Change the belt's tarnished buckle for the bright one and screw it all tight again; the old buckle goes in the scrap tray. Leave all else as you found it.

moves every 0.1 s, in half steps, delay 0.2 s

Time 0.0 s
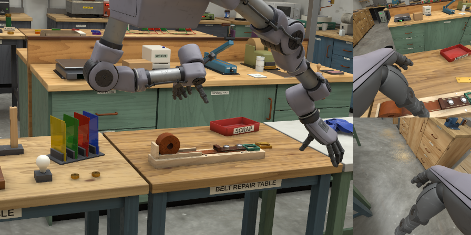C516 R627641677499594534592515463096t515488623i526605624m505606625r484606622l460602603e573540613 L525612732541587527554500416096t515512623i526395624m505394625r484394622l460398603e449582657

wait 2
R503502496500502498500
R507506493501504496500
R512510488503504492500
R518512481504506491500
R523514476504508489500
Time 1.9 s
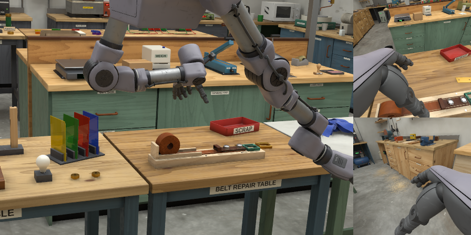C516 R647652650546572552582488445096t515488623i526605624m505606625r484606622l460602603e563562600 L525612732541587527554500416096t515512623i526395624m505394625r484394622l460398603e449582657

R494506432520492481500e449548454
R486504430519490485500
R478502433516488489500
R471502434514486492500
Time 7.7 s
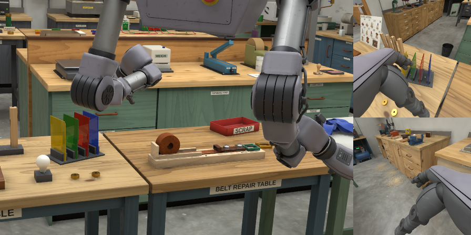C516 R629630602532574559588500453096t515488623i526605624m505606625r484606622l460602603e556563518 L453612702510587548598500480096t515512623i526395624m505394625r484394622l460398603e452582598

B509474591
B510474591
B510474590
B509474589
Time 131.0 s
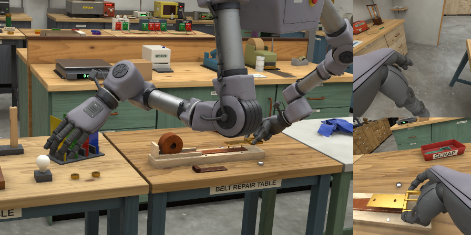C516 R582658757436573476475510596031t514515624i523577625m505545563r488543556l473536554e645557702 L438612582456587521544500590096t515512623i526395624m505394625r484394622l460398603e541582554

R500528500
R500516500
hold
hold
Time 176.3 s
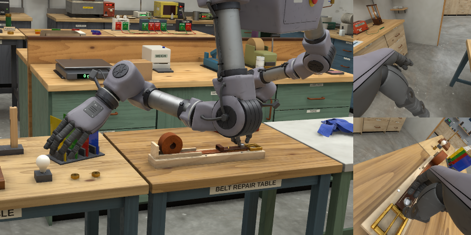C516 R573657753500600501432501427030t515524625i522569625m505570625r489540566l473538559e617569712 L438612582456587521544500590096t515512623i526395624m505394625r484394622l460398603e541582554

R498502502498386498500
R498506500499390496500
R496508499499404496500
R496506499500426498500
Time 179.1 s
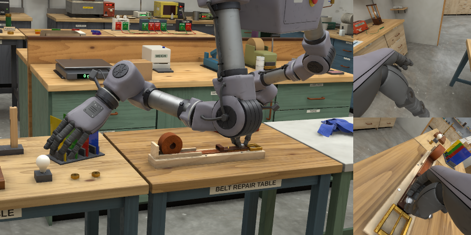C516 R573660753502600500409501458016t515533624i522564625m505564625r488541557l473539552e625567709 L438612582456587522545500590096t515512623i526395624m505394625r484394622l460398603e541582554

R500502500502594502500
R500502500504586501500
R500500500504580501500
R498500498504578501500
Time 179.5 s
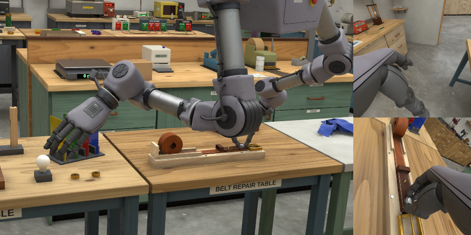C516 R573660752501600499404501527016t515533624i522564625m505564625r488542556l472540551e638565698 L438612582456587522545500590096t515512623i526395624m505394625r484394622l460398603e541582554

R498502500502578500500
R496502499502578500500
R496502499502586498500
R498502500502592498500
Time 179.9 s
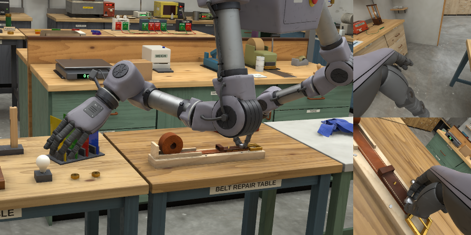C516 R573659752500600498438501578016t515533624i522563625m505564625r488542556l472540551e635573680 L438612582456587521544500590096t515512623i526395624m505394625r484394622l460398603e541582554

R498502500504600499500
R498502500502608498500
R498502502502612498500
R498502502501616496500
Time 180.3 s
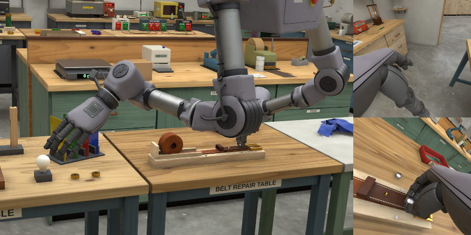C516 R573660753499600499493501600016t515533624i522563625m505564625r488542556l472540551e627578673 L438612582456587521544500590096t515512623i526395624m505394625r484394622l460398603e541582554

R500500500501616496500
R500500500500616498500
R500502500500614498500
R500502500499612496500
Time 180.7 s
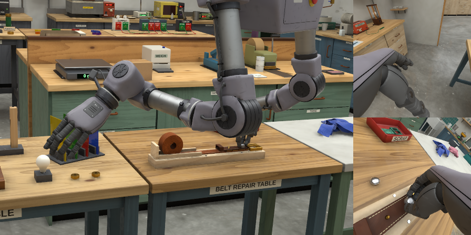C516 R572660753499600500575501566016t515532625i522563625m505563625r488542556l472540551e604585676 L438612582456587521544500590096t515512623i526395624m505394625r484394622l460398603e541582554

R500500500498612498500
R500500500498612498500
R500500500498600498500
R500500500496586497500
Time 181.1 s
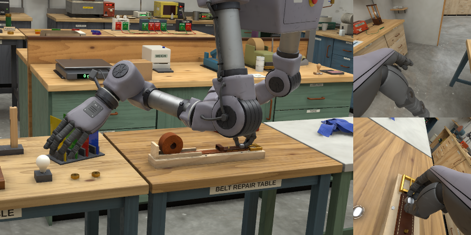C516 R573660753499600501600501503016t515532625i522563625m505563625r488542556l472540551e592584687 L438612582456587522544500590096t515512623i526395624m505394625r484394622l460398603e541582554

R500500498498558500500
R500500498498526500500
hold
hold
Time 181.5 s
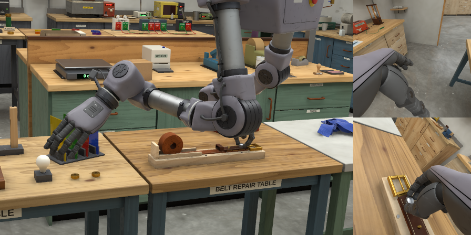C516 R573659754500600501588500452016t515533625i522563625m505563625r488542556l472540551e585580699 L438612582456587522545500590096t515512623i526395624m505394625r484394622l460398603e541582554

Rt501511496r500501500l500501499
Rt501505499i500497499m500497499
R498498498t500499500i500501500m500501500r500499500l500499500
R498496498r500499500l500499501
R500494500500496500500i500501500m500501500
R500492500500472500500t500499500i500501500m500501500
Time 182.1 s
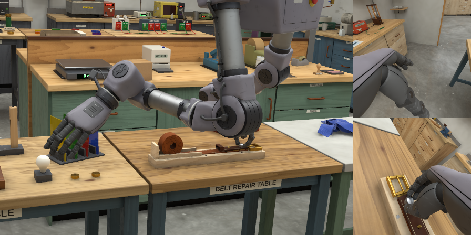C516 R573659753500600500587500452018t515531625i522564625m505565626r488542556l472540551e585580700 L438612582456587521544500590096t515512623i526395624m505394625r484394622l460398603e541582554

R500490500500444500500t500497500i500502500m500502500r500500501l500500501
R498492498500414500500t500494500i500505500m500505500r500499505l500499504
R500496500500396500500t500494500m500505500r500498506l500499505
R500498498500386500500m500503500r500499506l500499505
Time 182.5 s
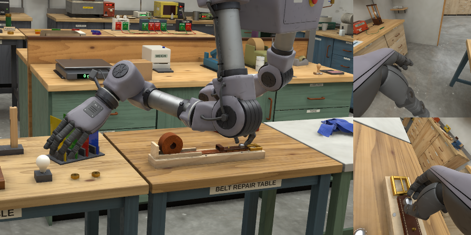C516 R573657753500600500597500476022t515529625i522566625m505566626r488542557l472539552e587582696 L438612582456587521544500590096t515512623i526395624m505394625r484394622l460398603e541582554

R500500498502384500500r500500505l500499504
R500500498502384500500t500499500
R500500498502382500500r500500502
R500500498502382502500
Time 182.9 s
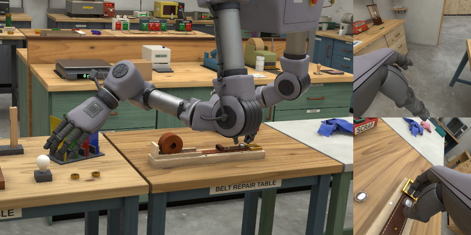C516 R573657753500600499585500553030t515525625i523570625m505570626r489540565l473538558e599585681 L438612582456587521544500590096t515512623i526395624m505394625r484394622l460398603e541582554

R500500498500384502500
R500500500500384502500
R500500500500386502500
R502498500499390504500
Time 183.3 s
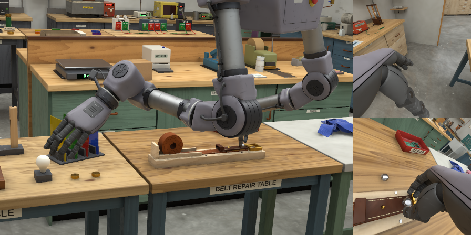C516 R573657752502600499517500598031t515524625i523570625m505570626r489540566l473538559e618582672 L438612582456587522545500590096t515512623i526395624m505394625r484394622l460398603e541582554

R502498500499398504500
R502498502499408504500
R502500502500414502500
R504500503500418502500
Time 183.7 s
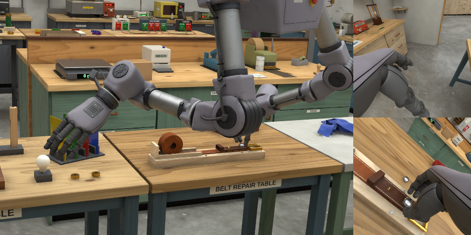C516 R573657752501600500438501578031t515524625i523570625m505570626r489540566l473538559e636572680 L438612582456587522545500590096t515512623i526395624m505394625r484394622l460398603e541582554

R502498502498420502500
R500498502498420502500
R500498502498420502500
R500498502498412502500
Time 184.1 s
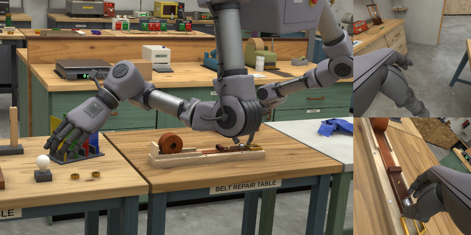C516 R573657752501600501408501539031t515524625i523570625m505570626r489540566l473538559e640567690 L438612582456587522545500590096t515512623i526395624m505394625r484394622l460398603e541582554

R499496504498402502500
R497494506498392502500
R497496504496388501500
R498500502496386499500
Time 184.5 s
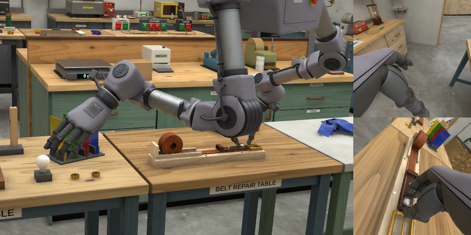C516 R574658753501600502403501474031t515524625i523570625m505570626r489540566l473538559e636563704 L438612582456587521544500590096t515512623i526395624m505394625r484394622l460398603e541582554

R498506502496386497500
R496508501496394497500
R496506501496414497500
R498504500498442498500
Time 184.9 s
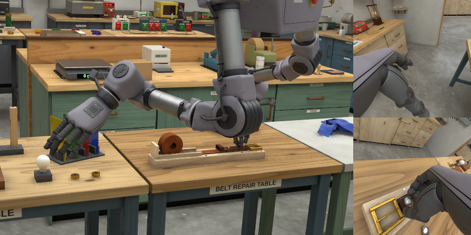C516 R574658753500600501452501412031t515524625i523570625m505570626r489540566l473538559e614570712 L438612582456587521544500590096t515512623i526395624m505394625r484394622l460398603e541582554

R500500500498474498500
hold
hold
R498500500500500500500
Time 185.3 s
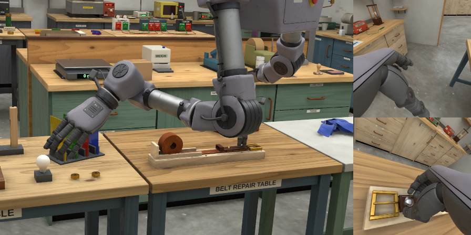C516 R573659753500600500485500401031t515524625i523570625m505570626r489540566l473538559e599572714 L438612582456587521544500590096t515512623i526395624m505394625r484394622l460398603e541582554

hold
Rt500503500i500497500m500497500
R502504500t500506500i499495500m500494500
R502506500i499495500
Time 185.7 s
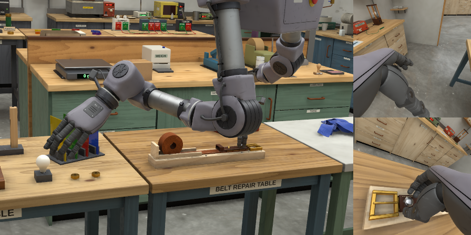C516 R573659753500600500485500401031t515524625i523570625m505570626r489540566l473538559e599572714 L438612582456587521544500590096t515512623i526395624m505394625r484394622l460398603e541582554

Rt500505500i499494500m500494500
Rt500504500i499494500m500494500
Rt500501499i500499499m500499499
Rt501508498i500497499m500497498r500500499l500500499
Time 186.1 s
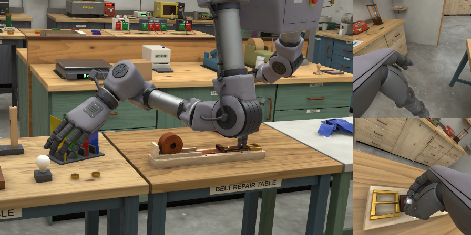C516 R573660753500600500485500401019t515530625i522564626m505564626r489540566l473538559e598572714 L438612582456587521544500590096t515512623i526395624m505394625r484394622l460398603e541582554

Rt501514496i500495498m500495497r500500497l500500497
R500500500500506500500t502516495i499493498m500493497
R500500498500530500500t501515495r500500497l500500498
R500502498502558500500t501513496r500500497l500500498
R503502496502586500500t501510497l500500498
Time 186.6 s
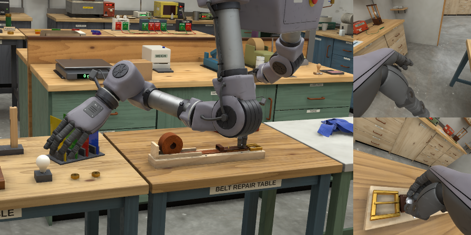C516 R573660753500600500481500402016t515532624i522563625m505563625r489540563l473538556e599572714 L438612582456587522544500590096t515512623i526395624m505394625r484394622l460398603e541582554

R503502496500606502500t502512497m500492497r500500497l500500498
R503500496500614502500t502514496i499492498m500491497l500501498
R503500494500616502500t502515496r500501497l500501498
R503502494500618502500l500501498
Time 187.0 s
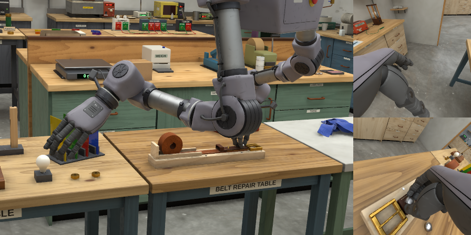C516 R573660753501600500427501432016t515532624i522562625m505564625r489540559l473538554e616570711 L438612582456587522545500590096t515512623i526395624m505394625r484394622l460398603e541582554

R503502494500614502500r500501498
R501502494502602502500
R501502494502588502500r500501499l500501499
R499502496502582500500
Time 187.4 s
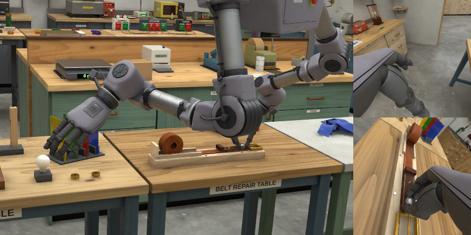C516 R574660752501600499400501505016t514532624i522562625m505564626r488541557l473539552e636565702 L438612582456587522545500590096t515512623i526395624m505394625r484394622l460398603e541582554

R498502498502578500500
R498502498502578500500
R499502496502578500500
R499502496502580500500
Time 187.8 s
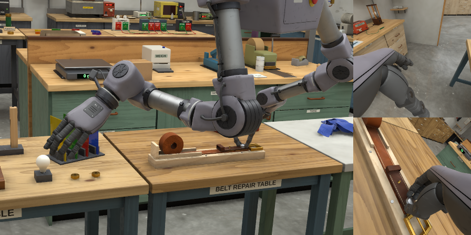C516 R574660752501600499424501564016t514532624i522562625m505564626r488542556l472540551e637570684 L438612582456587522544500590096t515512623i526395624m505394625r484394622l460398603e541582554

R498502498502584500500
R498502500502594500500
R498502500502604498500
R498502500502612498500
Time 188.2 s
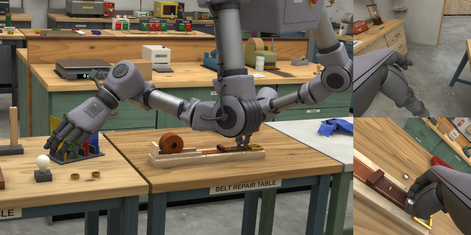C516 R573660751500600499465501593016t514532624i522562625m505564626r488542556l472540551e632575675 L438612582456587521544500590096t515512623i526395624m505394625r484394622l460398603e541582554

R498502500502614498500
R498502500500606498500t505514496m500490496r500501500l500501500
R498502500500590498500
R498502500500580500500
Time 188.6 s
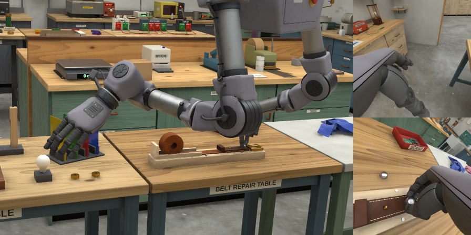C516 R573660752499600500541500591016t513532624i522562625m505564626r488542556l472540551e617582671 L438612582456587521544500590096t515512623i526395624m505394625r484394622l460398603e541582554

R498502498500584500500
R498502498498584498500
R498502498498578498500
R498500498498558500500
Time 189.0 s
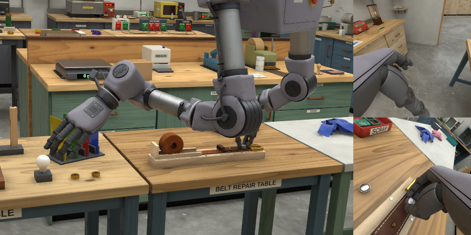C516 R573660752499600501585500553016t513532624i522562625m505564626r488543556l472541551e603585677 L438612582456587522544500590096t515512623i526395624m505394625r484394622l460398603e541582554

R499500496498530500500t506514496
Rm500488495
hold
Rt501509497i500496498m500489495
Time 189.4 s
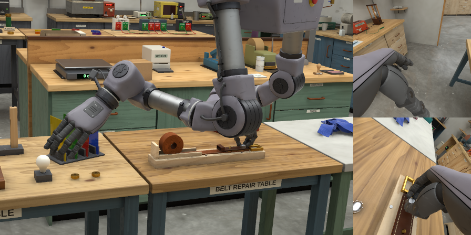C516 R573659753500600501597500523013t516534624i522560625m505565626r488543556l472541551e595585684 L438612582456587522544500590096t515512623i526395624m505394625r484394622l460398603e541582554

Rt500503499i500499500m500492497r500499501l500499501
Rt500502499r500499502l500499502
Ri500499500r500499503l500499503
Rt500504499i500499499m500493497r500499503
R498500498500500500500l500499502
hold
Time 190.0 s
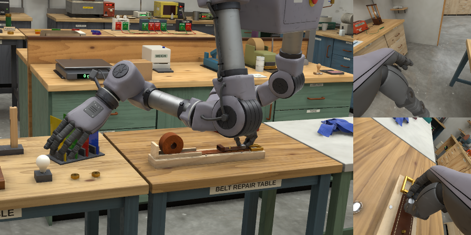C516 R574659753500600501597500523014t516533624i522560625m505564626r488542559l472539553e594585684 L438612582456587522544500590096t515512623i526395624m505394625r484394622l460398603e541582554

Rr500500501
R498502498
R500500500
hold
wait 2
